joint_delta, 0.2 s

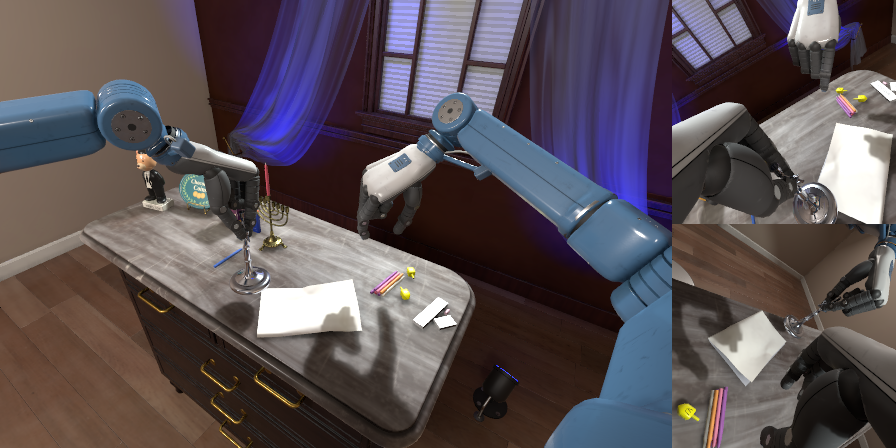R joints 56 60 -45 83 107 -87 -83, 732 -452 143, 18 2 -98, -11 99 0, 37, tips 21 26 177, 22 107 178, 9 62 106, -14 57 94, -30 55 85. L joints 84 21 -83 95 76 -58 31, 714 -152 186, -13 -11 -98, -67 75 0, 0, tips 21 -60 175, 24 -70 177, 9 -64 89, -15 -60 80, -31 -60 72. Torso joints 396. Camera 129 -208 567, 82 -19 -54, -20 -98 3

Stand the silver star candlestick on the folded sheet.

R499500500501500501500501t500500500i500499500m500500500r499500500l500500500 L508462486503455498579501t503488496i502512495m500500500r500500500l501501500 T501
